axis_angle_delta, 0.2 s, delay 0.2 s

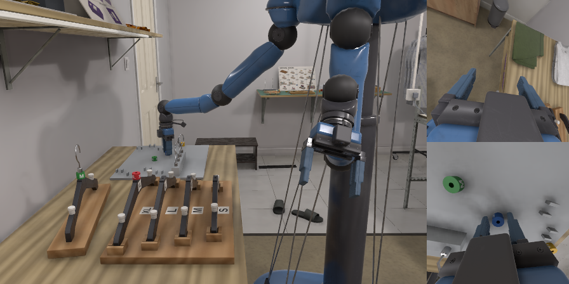R 509 -605 31, 0 0 -100, 16 -99 0, 41. L 335 539 258, 40 50 -77, 91 -31 27, 94. Base. Camera 731 1122 528, -25 -93 -25, -96 26 -2

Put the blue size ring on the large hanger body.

right position: 0.0 0.0 0.1; rotation: -0.68 -0.73 -0.07 0.1; gripper: 0.1
left position: 0.0 0.0 0.0
base: 0.0 0.0 0.0
